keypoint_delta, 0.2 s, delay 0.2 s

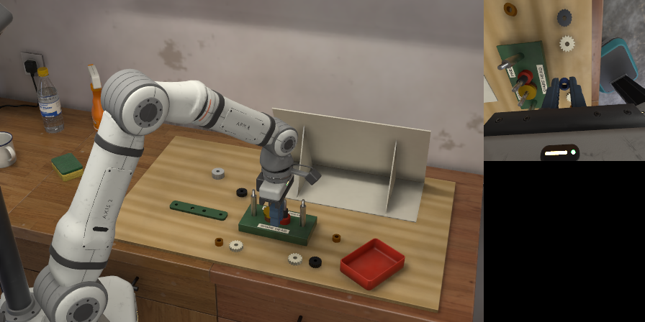R 59 957 1206, 0 100 1, -36 1 -93, 16. Base. Camera 1077, -1 55 83, 100 2 0

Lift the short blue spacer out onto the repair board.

R501578489500500495503500504 B500500500
